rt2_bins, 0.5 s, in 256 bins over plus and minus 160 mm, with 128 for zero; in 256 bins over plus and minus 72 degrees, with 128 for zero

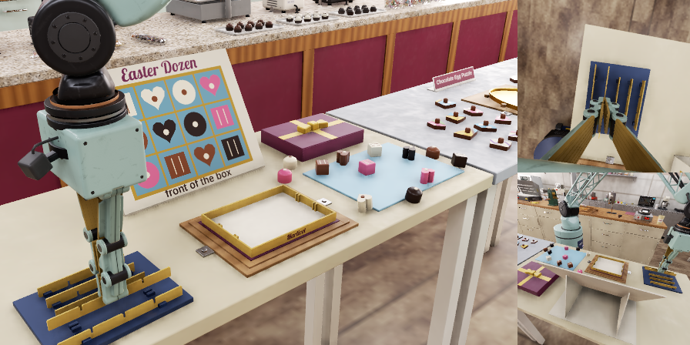R 869 -359 51, 0 0 -100, 3 -100 0, 1. Base. Camera 1097 242 503, -57 -71 -42, -78 63 0

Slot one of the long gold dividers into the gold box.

0 54 122 147 128 128 127 255 128 128 128
